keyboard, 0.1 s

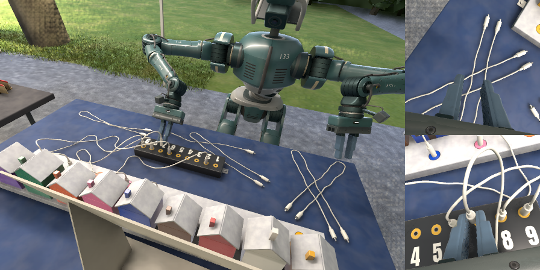R -116 514 616, -20 74 -64, -96 -1 28, 11. L 476 427 484, 3 90 -43, -100 0 -7, 24. Base. Camera 597, 4 62 79, 100 -7 0

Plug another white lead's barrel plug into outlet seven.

R> a3 f1 x11
